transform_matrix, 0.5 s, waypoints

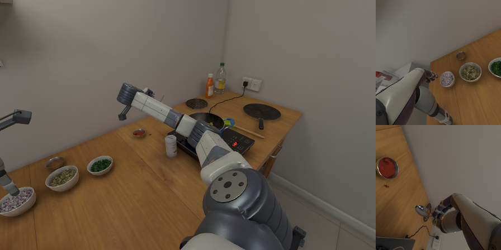R 558 -641 999, -37 -70 -61, 87 -50 4, 2, tips 15 39 125, 24 55 125, 6 55 125, -11 43 57, -22 41 52. L 619 -84 1012, 0 0 -100, -100 0 0, 96, tips 15 12 123, 21 -106 124, 4 -106 125, -13 -107 122, -28 -104 102. Base. Head -63 33. Camera 91 -80 1343, 38 -75 -55, -89 -46 0
right matrix: 0.334 0.866 -0.372 0.558 0.514 -0.498 -0.698 -0.641 -0.790 0.042 -0.612 0.999; gripper: 0.002; thumb: 0.015 0.039 0.125; index: 0.024 0.055 0.125; middle: 0.006 0.055 0.125; ring: -0.011 0.043 0.057; little: -0.022 0.041 0.052
left matrix: 0.001 -1.000 0.000 0.619 -1.000 -0.001 0.001 -0.084 -0.001 0.000 -1.000 1.012; gripper: 0.096; thumb: 0.015 0.012 0.123; index: 0.021 -0.106 0.124; middle: 0.004 -0.106 0.125; ring: -0.013 -0.107 0.122; little: -0.028 -0.104 0.102
base: 0.000 0.000 0.000
head: -1.098 0.577

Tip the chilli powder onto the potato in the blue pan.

right matrix: 0.390 0.864 -0.320 0.629 0.596 -0.501 -0.628 -0.626 -0.702 0.054 -0.710 0.917; gripper: 0.000; thumb: 0.015 0.048 0.122; index: 0.023 0.052 0.124; middle: 0.005 0.050 0.123; little: -0.021 0.041 0.052
left matrix: 0.001 -1.000 -0.001 0.619 -1.000 -0.001 -0.001 -0.083 0.001 0.001 -1.000 1.012
